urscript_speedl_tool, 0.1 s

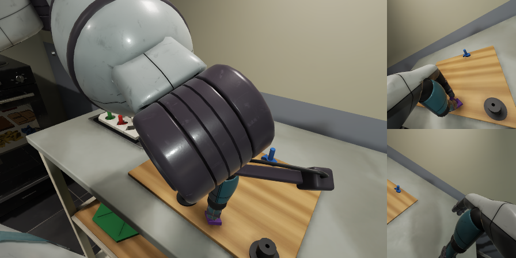R 387 130 99, 0 100 1, 60 0 80, 119, tips 21 -14 152, 30 130 154, 6 130 155. L 45 307 253, 0 100 0, -13 0 -99, 0, tips 21 -43 153, 25 -72 155, 9 -54 88. Camera 362, 1 51 86, 100 -3 0

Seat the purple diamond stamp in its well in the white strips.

speedl(in_tool([0.000, 0.000, 0.000, 0.00, 0.00, 0.00]), a=5) # right
rq_move(0) # right
set_thumb([0.000, 0.000, 0.000]) # right
set_index([0.000, 0.000, 0.000]) # right
set_middle([0.000, 0.000, 0.000]) # right
speedl(in_tool([0.000, 0.000, 0.000, 0.00, 0.00, 0.00]), a=5) # left
rq_move(255) # left
set_thumb([0.000, 0.000, 0.000]) # left
set_index([0.000, 0.000, 0.000]) # left
set_middle([0.000, -0.002, -0.012]) # left
